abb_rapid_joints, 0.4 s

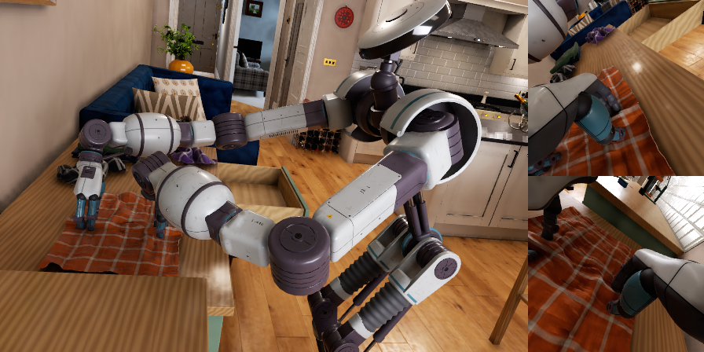R joints 94 13 -58 44 90 -74 -68, 913 -16 841, 1 1 -100, 4 100 1, 32, tips 22 30 154, 30 82 155, 6 82 155. L joints 87 33 -69 91 90 -66 -43, 712 0 840, 0 0 -100, 2 100 0, 38, tips 21 -25 153, 30 -85 154, 6 -82 155. Torso joints 442. Base. Camera 676 1050 1436, -21 -91 -35, -97 17 15
T_ROB_R: MoveAbsJ [93.9,13.2,-58.4,44.4,90.2,-73.9,-67.8], vmax, fine, tool0;
T_ROB_R: g_MoveTo 31.7;
T_ROB_R: Set_thumb [21.5,29.8,153.6];
T_ROB_R: Set_index [29.8,81.8,155.4];
T_ROB_R: Set_middle [5.9,81.9,154.6];
T_ROB_L: MoveAbsJ [87.3,33.0,-68.9,90.7,90.0,-65.7,-43.2], vmax, fine, tool0;
T_ROB_L: g_MoveTo 38.2;
T_ROB_L: Set_thumb [20.8,-25.2,153.3];
T_ROB_L: Set_index [29.9,-85.4,154.3];
T_ROB_L: Set_middle [5.9,-82.2,154.8];
Set_torso [441.6];
Set_base [0.0,0.0,0.0];

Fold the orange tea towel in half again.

T_ROB_R: MoveAbsJ [93.9,13.0,-58.6,43.7,90.1,-73.8,-68.2], vmax, fine, tool0;
T_ROB_R: g_MoveTo 15.1;
T_ROB_R: Set_thumb [21.5,38.0,153.5];
T_ROB_R: Set_index [29.8,70.7,154.6];
T_ROB_R: Set_middle [5.9,73.7,154.6];
T_ROB_L: MoveAbsJ [87.0,32.8,-68.9,90.2,90.2,-65.6,-43.7], vmax, fine, tool0;
T_ROB_L: g_MoveTo 23.6;
T_ROB_L: Set_thumb [21.4,-33.0,153.5];
T_ROB_L: Set_index [29.8,-78.7,155.3];
T_ROB_L: Set_middle [5.9,-72.7,154.9];
